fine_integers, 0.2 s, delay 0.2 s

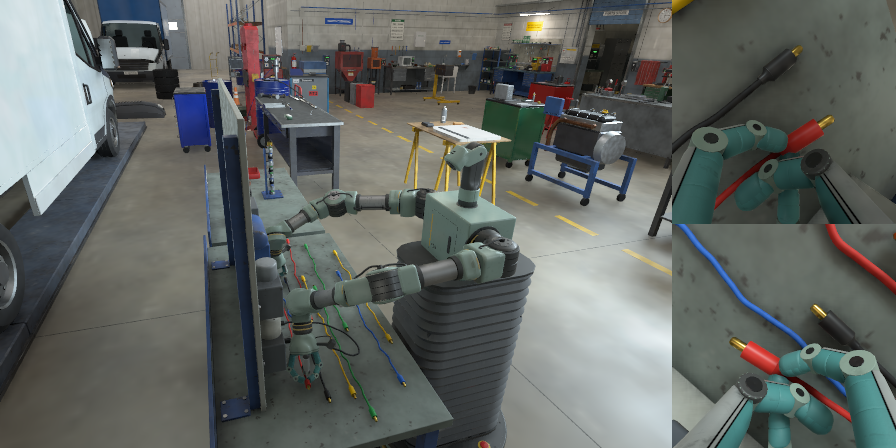R 626 -437 26, 4 -26 -96, -17 95 -26, 15, tips 0 28 103, 9 -1 132, -8 -1 132. L 623 178 28, 4 45 -89, 8 89 46, 16, tips 0 -28 102, 9 0 133, -10 0 133. Base. Camera 821 1081 973, -27 -87 -42, -96 29 1
62638,-43746,2631,-2689,30845,-4155,1474,0,2832,10250,923,-93,13220,-847,-83,13200,62322,17779,2770,1362,30338,7314,1552,0,-2816,10229,929,-25,13333,-983,-1,13308,0,0,0

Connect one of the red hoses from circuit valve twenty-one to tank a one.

51914,-43479,7357,-2673,30849,-4147,1529,0,2840,10242,-878,-267,11909,914,-335,11932,51736,17431,7398,1338,30344,7318,1438,0,-2850,10199,-864,270,12127,758,244,12149,-5,2,2
